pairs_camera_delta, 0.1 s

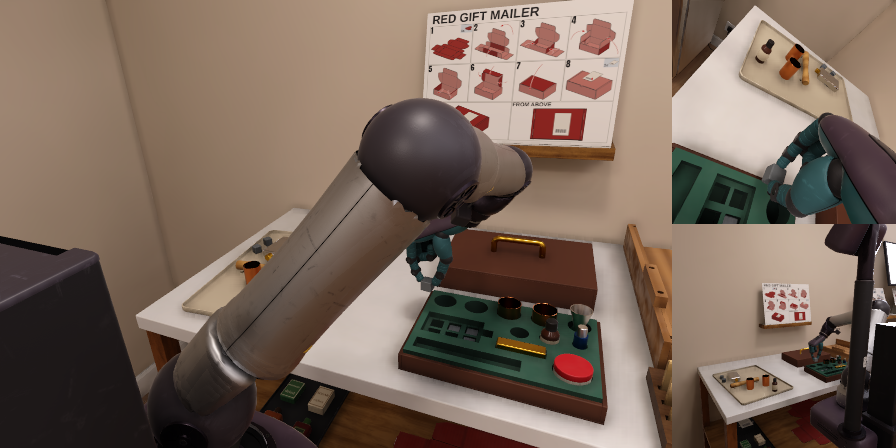R 165 95 788, 7 92 40, -82 -18 55, 7, tips 15 31 124, 16 61 125, 7 45 63, -10 43 56, -22 42 50. Base. Camera 521, -7 -92 -39

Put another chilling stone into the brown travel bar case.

position x=+29 y=+33 z=-39 rotation rx=-0.5 ry=-6.6 rz=-2.8 grip=-7 thumb thumb_x=+1 thumb_y=+13 thumb_z=-4 index index_x=+2 index_y=-11 index_z=-3 ring ring_x=+0 ring_y=+0 ring_z=+0 little little_x=+1 little_y=-1 little_z=+1 | base forward=+0 left=+0 turn_left=+0.0
